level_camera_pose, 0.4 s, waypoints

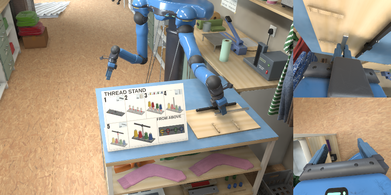R -296 1073 1956, -29 91 -29, -18 24 95, 94. L 442 902 1259, 41 91 12, -29 0 96, 11. Base. Camera 1836, 1 54 84, 100 -2 0
R426768739471591471482524595094 L611725565541591512471500596011 B500500500

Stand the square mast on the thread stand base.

R426744739 L611702565541591513471500596000
